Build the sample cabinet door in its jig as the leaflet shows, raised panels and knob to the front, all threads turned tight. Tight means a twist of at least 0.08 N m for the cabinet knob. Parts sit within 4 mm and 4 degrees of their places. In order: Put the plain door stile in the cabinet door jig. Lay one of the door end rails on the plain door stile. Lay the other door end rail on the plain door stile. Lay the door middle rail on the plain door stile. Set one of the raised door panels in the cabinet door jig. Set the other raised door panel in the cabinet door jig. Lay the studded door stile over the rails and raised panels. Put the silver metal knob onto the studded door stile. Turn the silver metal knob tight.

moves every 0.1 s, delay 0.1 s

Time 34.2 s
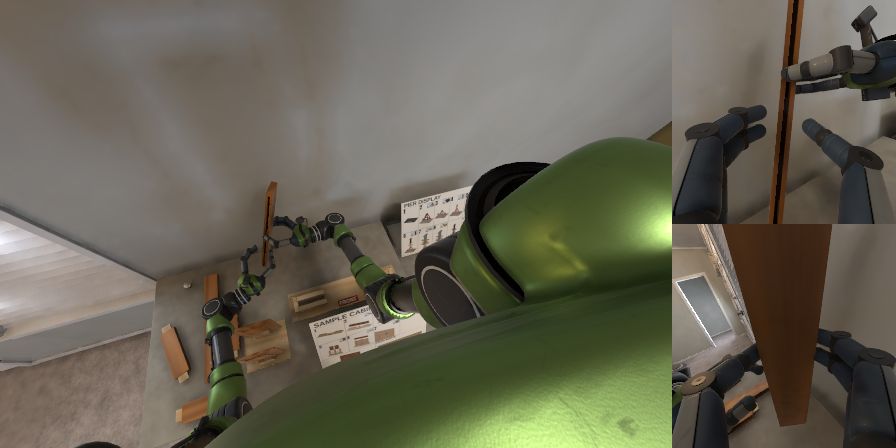C559 R443683347401499517516520597050t500470644i512537646m488537647e536657282 L435694333519485597596523485038t500528645i512473646m488473646e446659214

L506495521
L505496521500498500500t500497500i500504500m500504500
L504496519t500496500
Rt500531489m500464489 L503497517i500504500m500504500
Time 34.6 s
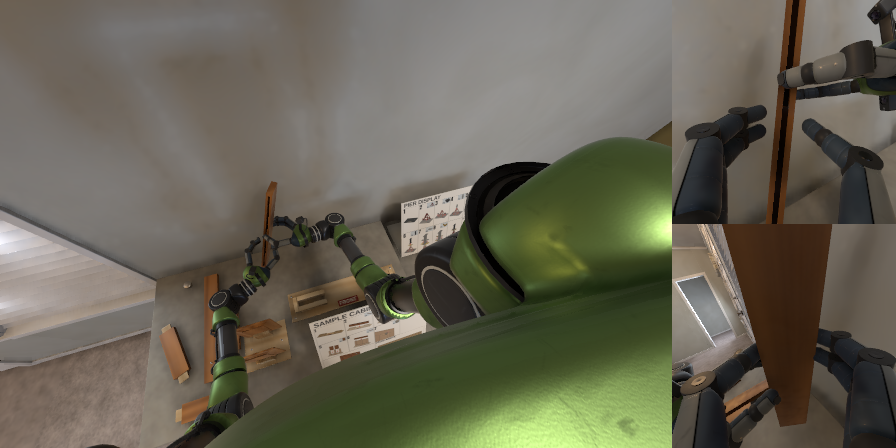C559 R443683347401499517516520597050t500470644i512537646m488537647e536657282 L437693340514486598596524489037t500528645i512474646m488474646e445659217

L502497510t500496500i500504500m500504500
Lt500496500i500504500m500504500
L501499500t500496500i500504500m500504500
Lt500496500i500504500m500504500
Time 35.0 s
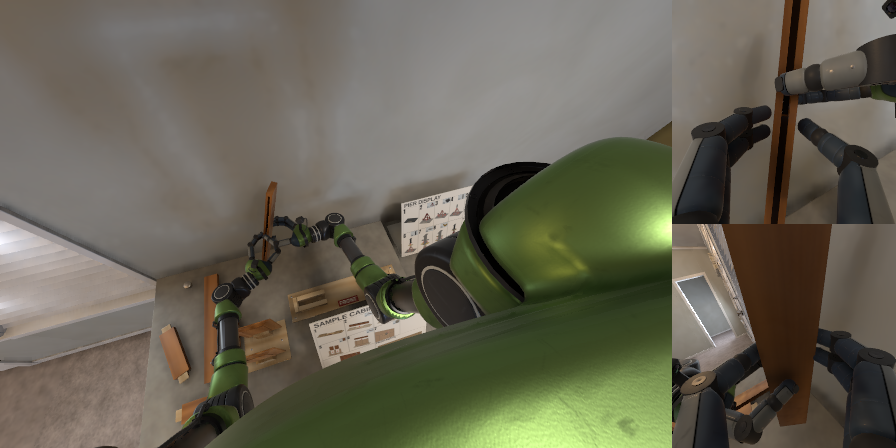C559 R443683347401499517516520597050t500470644i512537646m488537647e536657282 L438692345514486598597524490027t500523645i512479646m488479646e444659220

Lt500496500i500504500m500504500
Lt500496500i500504500m500504500
Lt500496500i500504500m500504500
Lt500496500i500504500m500504500
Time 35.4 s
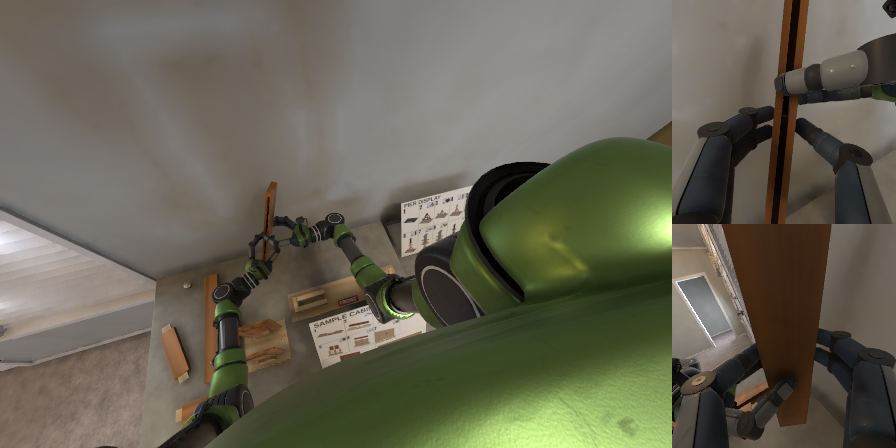C559 R443683347401499517516520597050t500470644i512537646m488536647e536658282 L438692345514486598597524490017t500518645i512484647m488484647e444659220

Lt500495498i500504498m500504498
Rt500524493i500481496m500473493 Lt500483492i500514494m500514494
Rt500508498i500493499m500490498 Lt500472484i500523489m500523489
R501499499t500499500i500501500m500501500 Lt500470482i500525488m500525488
Rt500498500i500502500m500502500 Li500525488
Rt500498500i500504500m500504500 Lt500472484
